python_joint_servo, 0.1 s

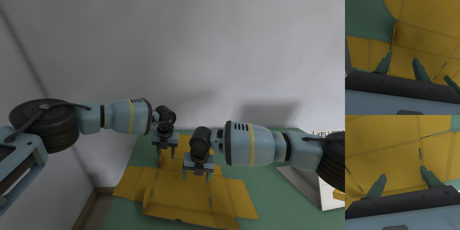R joints 119 18 -105 90 94 -76 72, 511 -56 64, 1 -1 -100, -2 -100 1, 86. L joints 127 14 -113 73 -72 76 -127, 580 84 108, 0 1 -100, -2 -100 -1, 53. Torso joints 430. Base. Camera 192 10 529, 88 10 -47, 11 -99 0
right.servo_j([2.073, 0.314, -1.838, 1.571, 1.636, -1.331, 1.264])
right.gripper.move(0.086)
left.servo_j([2.214, 0.250, -1.973, 1.273, -1.257, 1.320, -2.224])
left.gripper.move(0.053)
torso.move(0.430)
base.move(0.000, 0.000, 0.000)

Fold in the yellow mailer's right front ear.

right.servo_j([2.142, 0.395, -1.811, 1.704, 1.676, -1.378, 1.308])
right.gripper.move(0.074)
left.servo_j([2.265, 0.279, -1.985, 1.455, -1.261, 1.288, -2.087])
left.gripper.move(0.074)
torso.move(0.428)
